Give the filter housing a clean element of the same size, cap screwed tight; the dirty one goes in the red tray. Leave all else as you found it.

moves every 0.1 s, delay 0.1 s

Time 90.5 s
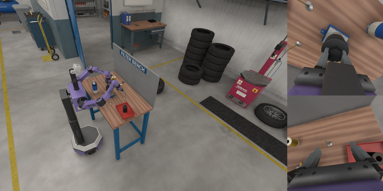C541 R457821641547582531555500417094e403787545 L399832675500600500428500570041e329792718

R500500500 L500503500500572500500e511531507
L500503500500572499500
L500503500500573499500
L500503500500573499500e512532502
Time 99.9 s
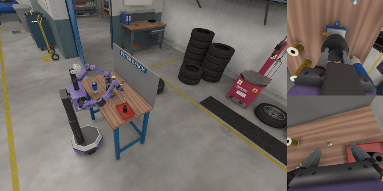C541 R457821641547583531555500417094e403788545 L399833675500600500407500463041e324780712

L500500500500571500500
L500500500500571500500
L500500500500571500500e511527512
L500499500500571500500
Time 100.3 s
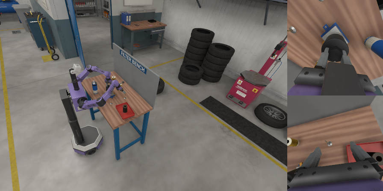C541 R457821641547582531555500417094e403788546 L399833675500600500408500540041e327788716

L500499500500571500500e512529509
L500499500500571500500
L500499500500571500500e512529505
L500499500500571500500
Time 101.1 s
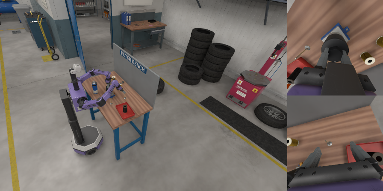C541 R457821641547582531555500417094e403788545 L399833675500600500541500591041e334806720

L500499500500538500500e502503499
hold
hold
hold
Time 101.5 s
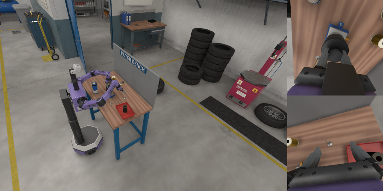C541 R457821641547582531555500417094e403788545 L399833675500600500569500573041e334807719

hold
L500498500500522500500
L500498500500543500500
L500498500500559500500
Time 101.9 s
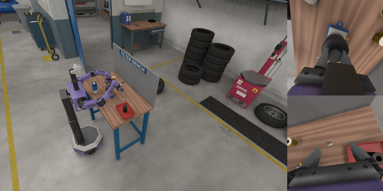C541 R457821641547583531555500417094e403788545 L399833675500600500580500559041e335809719

L500498500500560500500
L500499500500550500500e507517496
L500500500500538500500
L500500500500522500500
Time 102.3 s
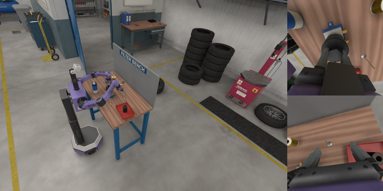C541 R457821641547583531555500417094e403788545 L399834675500600500600500509041e337813719

L500500500500511500500
hold
hold
hold
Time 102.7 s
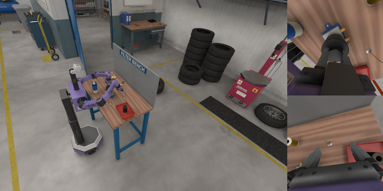C541 R457821641547582531555500417094e403788545 L399834675500600500600500495041e338816718

L500500500500500500518
hold
hold
hold
L500500500500499500500
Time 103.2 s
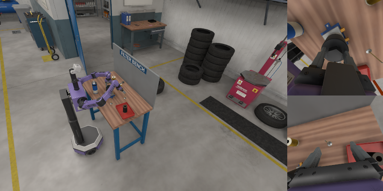C541 R457821641547583531555500417094e403788545 L399834675500600500600500495059e338816718

L500499500500492500500
L500499500500483500500
L500499500500467500500
L500500500500454500500e495487503
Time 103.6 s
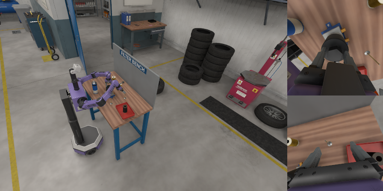C541 R457821641547583531555500417094e403788545 L399833675500600500599500510059e337814718

L499500500500441500500
L499500500500434500500
L499500500500429500500e489474503
L500500501500428499500
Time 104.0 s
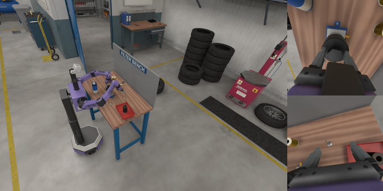C541 R457821641547582531555500417094e403788545 L399834675500600500571500571059e334807719

L500499500500427500500
L500499500500427500500e489472498
L500499500500427500500
L500500500500427500500
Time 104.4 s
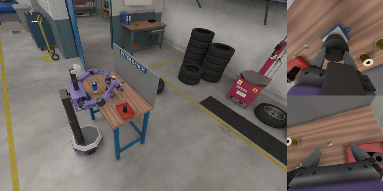C541 R457821641547582531555500417094e403788546 L399834675500600500497500600059e331798719

L500500500500427500500e489472493
L500500500500427500500
L500499500500427500500e490474490
L500499500500427500500
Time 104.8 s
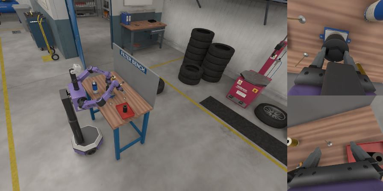C541 R457821641547583531555500417094e403788546 L399834675500600500426500567059e327789716

L500499501500427500500e490474487
L500500500500427500500
L500500500500428500500e491475483
L500499500500428500500
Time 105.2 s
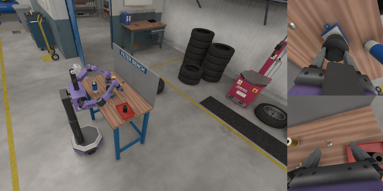C541 R457821641547583531555500417094e403788546 L399834675500600500400500502059e325783713

L499499500500431500500e492478481
L499499500500436500500
L499500500500449500500
L500500500500462500500
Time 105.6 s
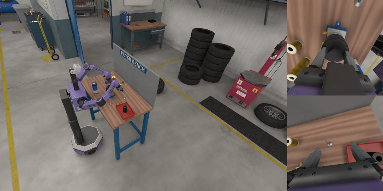C541 R457821641547583531555500417094e403788546 L399833675500600500430500428059e321773706

L500500501500478500500
L500500501500489500500
hold
L500500500
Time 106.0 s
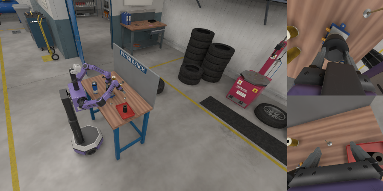C541 R457821641547582531555500417094e403788546 L399833675501600500446500416059e320772703

hold
L500500500500500500460
L500500500500500500460
L500500500500500500460
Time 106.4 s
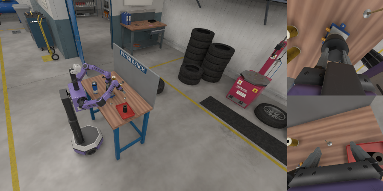C541 R457821641547582531555500417094e403788546 L399833675501600500446500416041e320772703

hold
L500500500500502500500
L500500500500508500500
L500501500500518500500
L500501500500533500500e505512513
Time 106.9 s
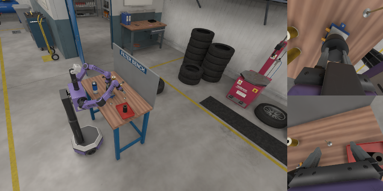C541 R457821641547582531555500417094e403788546 L399834675501600500440500420041e321772704

L500501500500547500500
L500501500500559500500
L500501500500567500500e510524521
L500501500500571500500
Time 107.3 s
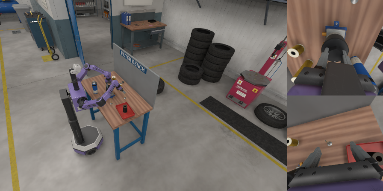C541 R457821641547582531555500417094e403788545 L399834675500600500406500465041e323777709

L500500500500573500500
L500500500500573500500e511528517
L500500500500573500500
L500500500500573500500
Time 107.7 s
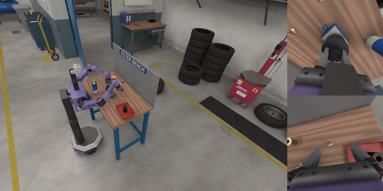C541 R457821641547582531555500417094e403788545 L399834675500600500410500543041e326786715

L500500500500573500500e511529511
L500500500500573500500
L500500500500573500500
L500500500500573500500e511530506
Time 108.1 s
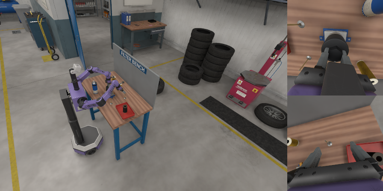C541 R457821641547583531555500417094e403788545 L399834675500600500470500595041e329795718

L500500500500573500500
L500500500500573500500
L500500500500573500500e511529501
L500499500500573500500
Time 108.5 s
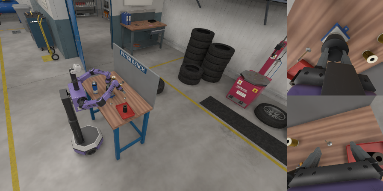C541 R457821641547583531555500417094e403788545 L399834675500600500548500588041e333804719

L500499500500573500500
L500499500500570500500
L500499500499564500500e510525496
L500500500499551500500
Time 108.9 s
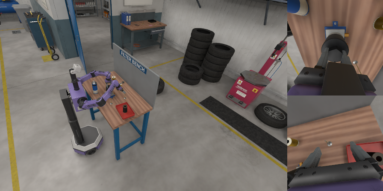C541 R457821641547583531555500417094e403788545 L399834675500600500596500528041e336812719

L500500500499538500500
L500500500499523500500
hold
hold
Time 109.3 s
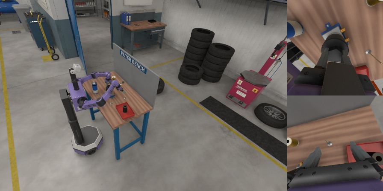C541 R457821641547582531555500417094e403787545 L399834675500600500600500494041e338816718

hold
hold
L500500500499500500518
hold
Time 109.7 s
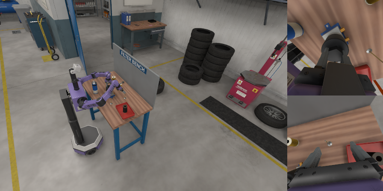C541 R457821641547582531555500417094e403787545 L399834675500600500600500494059e338816718

hold
hold
L500500500500495500500
L500500500500488500500
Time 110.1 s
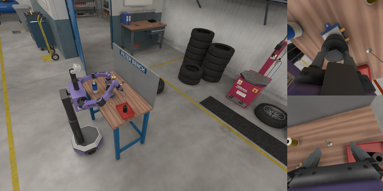C541 R457821641547583531555500417094e403787545 L399834675500600500600500494059e338817718

L500500500500475500500
L500500500500461500500
L499499500500447500500
L499499500500437500500e492476503
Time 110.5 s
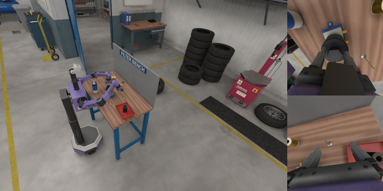C541 R457821641547583531555500417094e403787545 L399834675500600500595500530059e336813719

L499499500500431500500
L500499500500428500500
L500499500500427500500e489472500
L500500500500427500500
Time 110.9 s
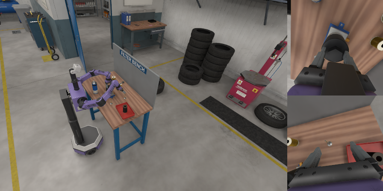C541 R457821641547583531555500417094e403788545 L399834675500600500547500588059e333804720

L500500500500427500500
L500500500500427500500e489472496
L500499500500427500500
L500499500500427500500e490474493
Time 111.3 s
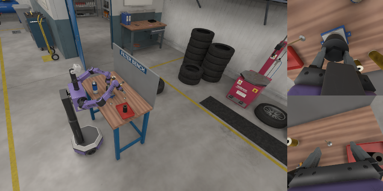C541 R457821641547582531555500417094e403788546 L399834675500600500478500598059e330797719

L500499500500427500500
L500500500500427500500
L500500500500428500500e490474488
L500500500500428500500
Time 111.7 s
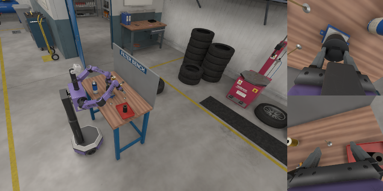C541 R457821641547583531555500417094e403788545 L399834675500600500414500551059e327788716

L500499500500428500500
L500499500500427500500e490475482
L500499501500429500500
L499499500500433500500
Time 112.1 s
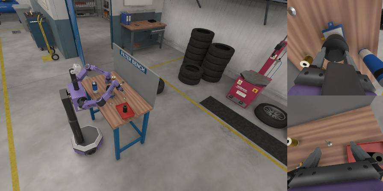C541 R457822641547583531555500417094e403788546 L399834675500600500406500465059e323778710

L499499501500442500500e493482483
L499500500500455500500
L500500500500470500500
L500500500500484500500
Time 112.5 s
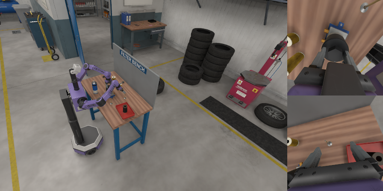C541 R457821641547582531555500417094e403788546 L399834675501600500440500420059e321773705

hold
L500500500500498500500
hold
L500500500500500500460
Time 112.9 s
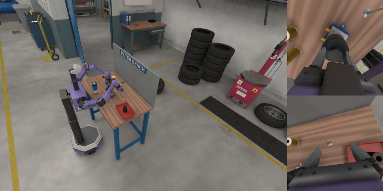C541 R457821641547582531555500417094e403788546 L399834675500600500445500416059e321772704

L500499500500500500460
L500499500500500500460
L500499500500500500490
L500500500500502500490
L500500500500508500490
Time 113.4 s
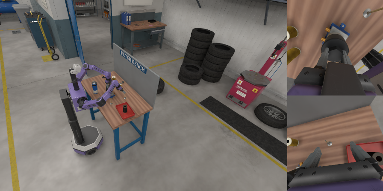C541 R457821641547583531555500417094e403788546 L399834675500600500445500417041e321772704

L500500500500518500500
L500500500500533500500
L500500500500547500500e507516516
L500500500500559500500
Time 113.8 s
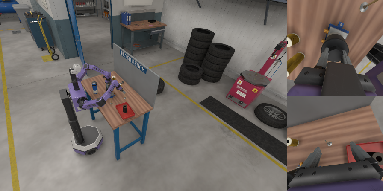C541 R457821641547582531555500417094e403788546 L399834675500600500423500436041e322774706

L500500500500567500500
L500500500500571500500e510526520
L500500500500573500500
L500500500500574500500
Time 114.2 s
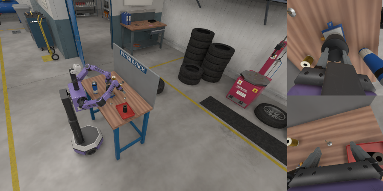C541 R457821641547582531555500417094e403788545 L399834675500600500400500506041e325782713

L500500500500574500500e511528515
L500500500500574500500
L500500500500573500500
L500499500500573500500e511529509
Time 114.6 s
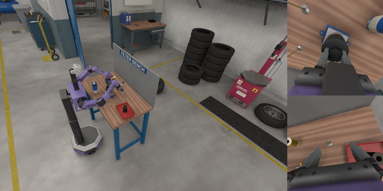C541 R457821641547582531555500417094e403787545 L399834675500600500437500577041e328791717

L500499500500572500500
L500499500500566500500
L500499500500558500500
L500499500500545500500e507519502
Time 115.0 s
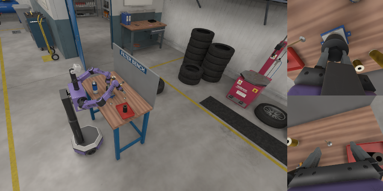C541 R457821641547583531555500417094e403788545 L399834675500600500506500600041e331799719

L500499500500534500500
L500499500500526500500
L500499500500522500500
L500499500500522500500
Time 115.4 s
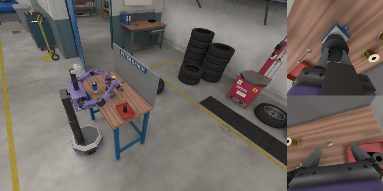C541 R457821641547583531555500417094e403788545 L399834675500600500539500592041e333803720

L500499500500521500500
L500499500500517500500
hold
hold
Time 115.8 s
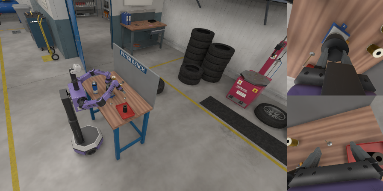C541 R457821641547582531555500417094e403788546 L400834675500600500549500587043e333804720

hold
hold
L499499501500509500529
hold
hold
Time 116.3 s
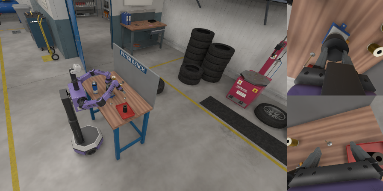C541 R457821641547582531555500417094e403788546 L400834675500600500551500586063e333805720

hold
L500499499
L500495499
L500488500
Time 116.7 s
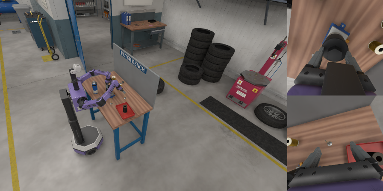C541 R457821641547583531555500417094e403788545 L400834675500600500556500583072e333805720

L499479500
L499469500
L499460499
L500456500e498473486
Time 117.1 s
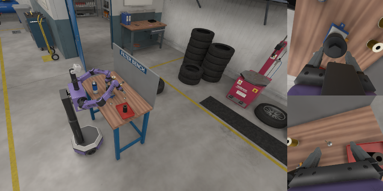C541 R457821641547583531555500417094e403788545 L399826675500600500556500583072e333799717

L500458500e497473485
L500466500e496476487
L500476500e495479489
L500485500e495485493
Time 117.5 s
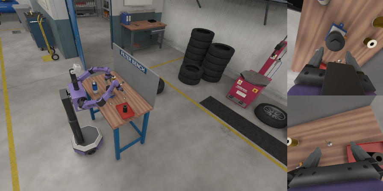C541 R457821641547582531555500417094e403788546 L399814675500600500556500583072e332791713

hold
hold
L500499500
hold
